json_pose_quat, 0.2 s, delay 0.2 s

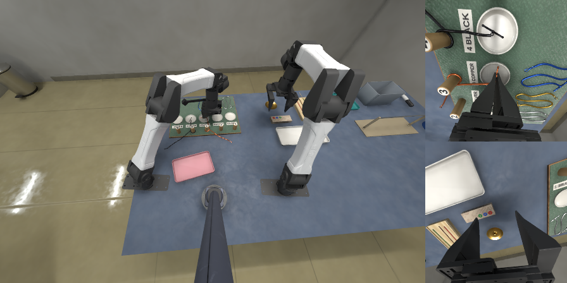R 401 -292 110, -5 4 -100, 0 100 4, 75. L 423 73 15, -2 2 -100, 100 -3 -2, 3. Camera -93 3 620, 51 2 -86, 4 -100 0
{"right": {"position": [0.401, -0.292, 0.110], "rotation": [0.023, -0.001, -1.000, -0.018], "gripper": 0.075}, "left": {"position": [0.423, 0.073, 0.015], "rotation": [0.013, -0.719, -0.695, 0.001], "gripper": 0.003}}

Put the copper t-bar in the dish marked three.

{"left": {"position": [0.421, 0.073, 0.015], "rotation": [0.017, -0.719, -0.695, 0.005], "gripper": 0.018}}
